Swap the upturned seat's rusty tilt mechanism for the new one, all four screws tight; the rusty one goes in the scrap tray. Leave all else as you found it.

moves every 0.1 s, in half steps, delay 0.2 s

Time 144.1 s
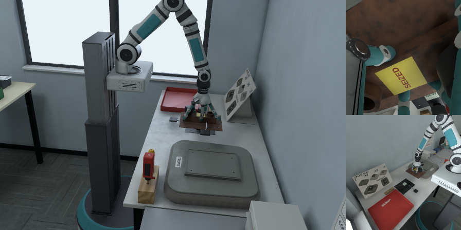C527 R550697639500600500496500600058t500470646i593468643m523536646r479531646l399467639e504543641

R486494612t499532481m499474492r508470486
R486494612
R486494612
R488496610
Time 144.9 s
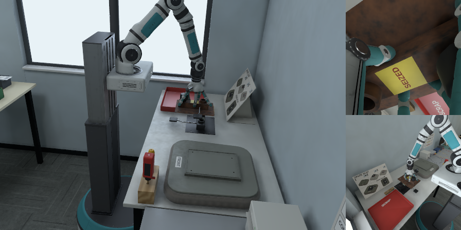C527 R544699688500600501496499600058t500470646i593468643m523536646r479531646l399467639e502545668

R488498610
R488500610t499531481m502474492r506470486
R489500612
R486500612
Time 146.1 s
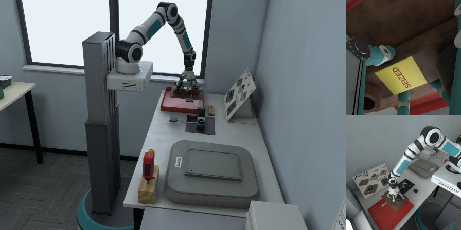C527 R536706760499600501496499600058t500469646i593468643m524536646r479530646l399467639e495565705

R487520602t499531482m505474493r504469486
R489524590t499531482
R491526563t499532481m506474493
R495522537
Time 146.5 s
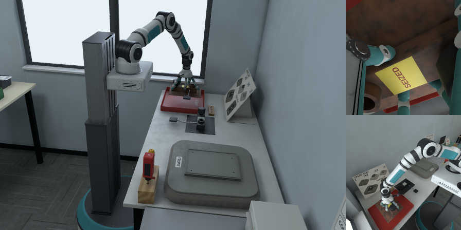C527 R533712783499600501497499600058t500469646i593468643m524536646r479530646l399467639e493580716

R497510513t499532481
Rt499531482m506474493
R500488497
Rt499531482m507474493r503469486
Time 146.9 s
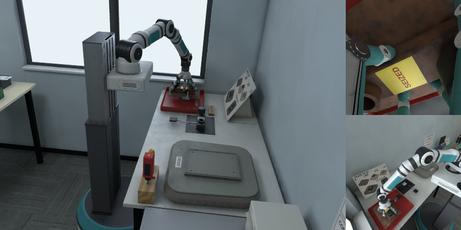C527 R532718791499600501497499600058t500469646i593468643m524536646r479530646l399467639e492591721

Rt499532481
Rt499532481r503468486
Rt499531482m508475493
R498488496
R498488496499500502500t499531482
Rt499531482r502468486
Rt499531482m509475493
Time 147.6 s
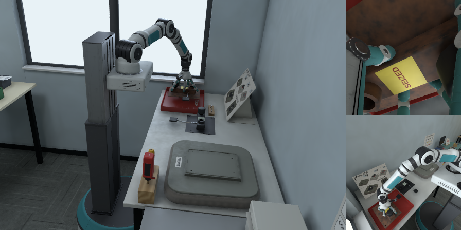C527 R533718791499600502497498600058t500469646i593468643m524536646r478530646l399467639e492591720

Rt499531482
R497502497t499531482
R496526499500498497500t499531482
R496544499t499531482m509474493
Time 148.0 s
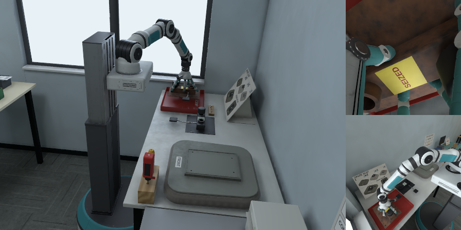C527 R533718791499600501497499600058t500469646i593468643m525536646r478530646l399467639e492591720

R496544499t499532482
R498530499t499531482
R498514499t499532481m510474493
R498502499t499532481
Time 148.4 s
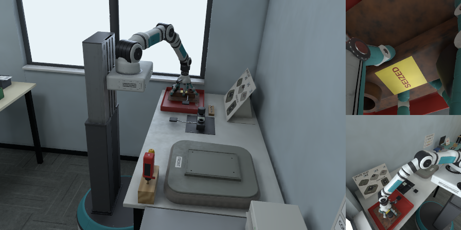C527 R532728791500600501496499600058t500469646i593468643m525536646r478530646l399467639e492599722

Rt499532481
R497494497500500500500t498531482
Rt498531482
Rt498531482
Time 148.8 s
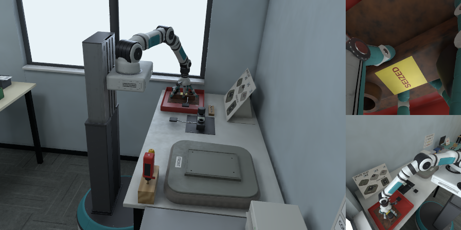C527 R532731791501600501496499600058t500469646i593468643m525536646r478530646l399467639e492602722

R498500496500500500500t499517492i499501501m502488497r502483494l501500501
Rt500501500i500501500m500499500r500499500l499500500
Rt500499500i499500500m501500500r499500500
Rm502500500r499500500l501500500
R497500497t500499500m502500500r499500500
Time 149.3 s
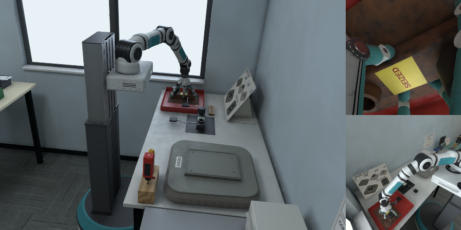C527 R532731791501600502496498600060t500468647i593467643m524537646r478532647l399468639e492602722

Rm502500500r499500500l502500502
Rt500495500i501501500m504503500r496503500l501500501
Rt500486499i506500497m508506500r493506499l495498497
Rt500484500i516498490m510510500r492509500l494498496
Ri516498489m506507500r495507500l488496490
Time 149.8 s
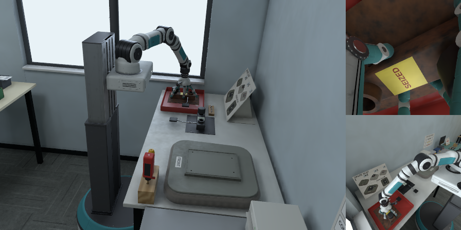C527 R532731791500600502496498600065t500465647i593467643m526539646r477533647l399468639e492602722

Ri513498490m502503500r498503500l493498494
Ri512497489m499499500
R498492499i505498495m498498500l497499497
R498486499i502499499m498497500
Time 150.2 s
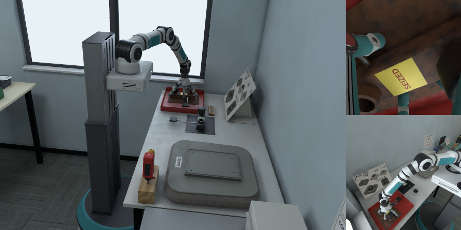C527 R532731791500600501496499600090t500450647i609465633m534547647r470541647l390464632e492602722

R500472497m498497500
R498454496m498497500
R501440490500504500500i499500501m498497500
R506434481500514500500
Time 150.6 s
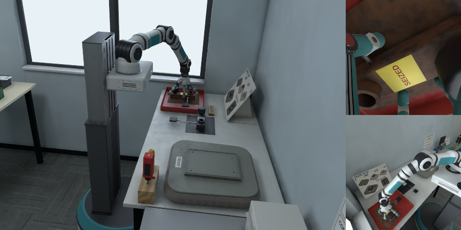C527 R532729791501600501496499600088t500450647i614463628m532544647r470541647l387464629e492600722

R514434459500526500500m499498500
R524438434500538500500
R531446414499548502500
R536456405499556502500
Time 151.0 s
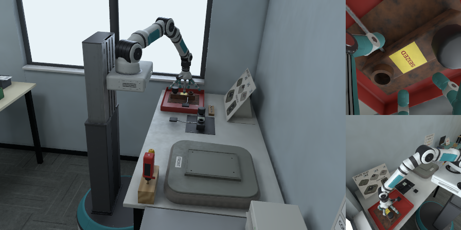C527 R534716787501600502506498600086t500450647i613463629m530542647r470541647l387464629e492587719

R536466402499562502500
R536472402499564502500
R534476401499566502500
R531480398499568502500
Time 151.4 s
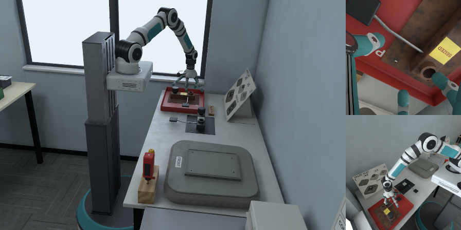C527 R542706767501600501545498589085t500450647i613463629m530541647r470541647l387464629e496572709

R528484396497568500500
R527488394498564499500
R524492394500560500500
R520496393499556502500
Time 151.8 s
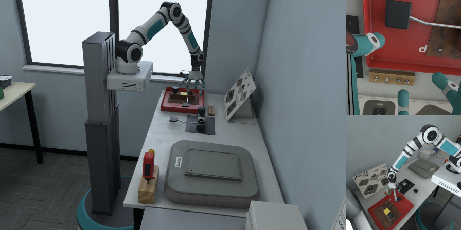C527 R549702746500600501583500556085t500450647i613463629m530541647r470541647l387464629e501563698

R518502392499550502500
R515508392498540499500
R514514394498528499500
R511522397
